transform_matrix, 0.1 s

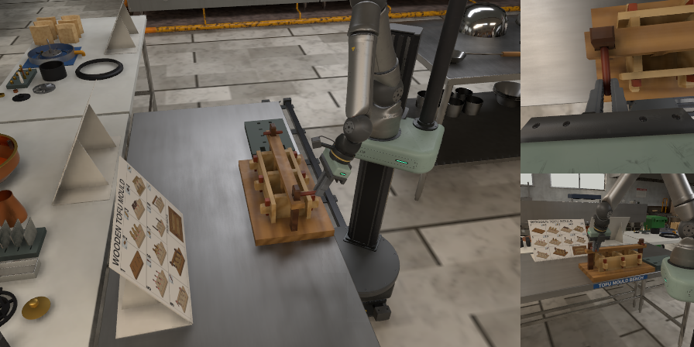R 487 -66 170, 24 -33 -91, -81 -59 0, 10. Base. Camera 1421 211 969, -71 -36 -61, -45 90 -1
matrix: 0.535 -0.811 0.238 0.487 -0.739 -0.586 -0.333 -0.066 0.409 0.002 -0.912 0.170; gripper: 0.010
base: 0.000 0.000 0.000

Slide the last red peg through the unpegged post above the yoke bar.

matrix: 0.535 -0.810 0.239 0.490 -0.739 -0.586 -0.333 -0.071 0.410 0.002 -0.912 0.170; gripper: 0.000
